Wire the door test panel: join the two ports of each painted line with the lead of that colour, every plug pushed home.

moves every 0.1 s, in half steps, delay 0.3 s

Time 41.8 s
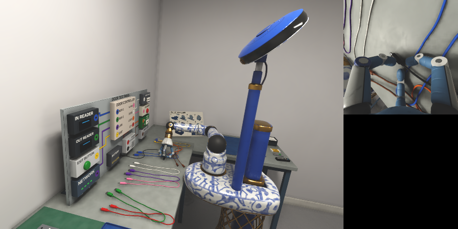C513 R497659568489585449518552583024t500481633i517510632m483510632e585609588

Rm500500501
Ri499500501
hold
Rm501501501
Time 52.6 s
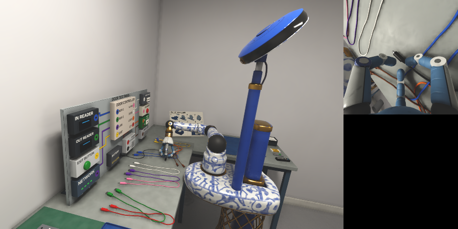C513 R500658565494585447509553584023t500481632i517509633m483510633e584609588

Rm501500500
hold
Ri500501500
hold
R500502500
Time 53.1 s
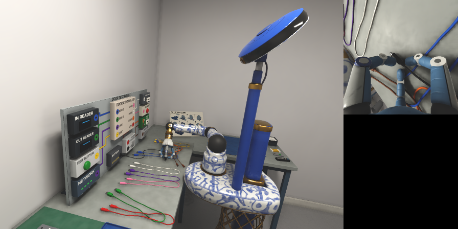C513 R500660565494585447508553584022t500481633i517509632m483510632e584611588

R500500500
Rm501500501
R500502498
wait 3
R496504502i500502500
R494506502500502500500t500503500i497500500m503498499
Rt500505500i496498500m506498499
hold
Rt500504500i496498500
Rt500504500i495499500m506499499
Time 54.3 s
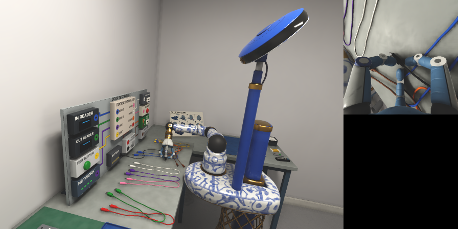C513 R500660565494585448509553585020t500482633i516508632m482508633e584610588

Rt500499500i495499500m506499499
Ri495498500m505499500
Ri496497500m505499500
Ri496497500m505499500
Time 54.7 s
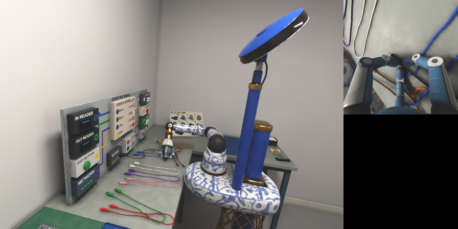C513 R499660565494585448509553584011t500487632i512506632m487506633e584610588

Ri498499500m503500500
Rt500507497i492496494m509496494
Rt500513492i484492486m516492486
Rt500517488i479488478m522489478
